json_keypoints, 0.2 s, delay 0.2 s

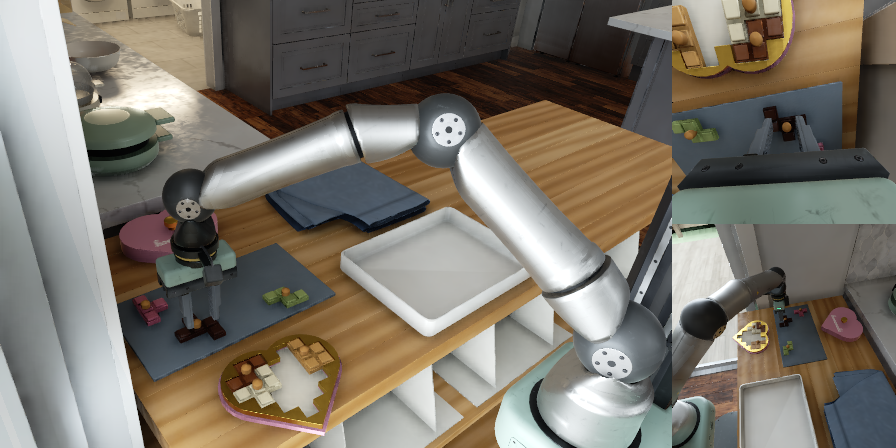R 434 -477 59, 0 0 -100, 99 -12 0, 33. Base. Camera 741 166 695, -57 -62 -54, -76 64 6
{"arm": {"points": [433.7, -477.3, 179.3, 407.5, -474.1, 59.3, 459.6, -480.4, 59.2]}, "base": [0.0, 0.0, 0.000]}

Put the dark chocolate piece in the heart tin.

{"arm": {"points": [434.8, -497.4, 172.8, 408.5, -494.7, 52.8, 460.8, -499.8, 52.8]}}
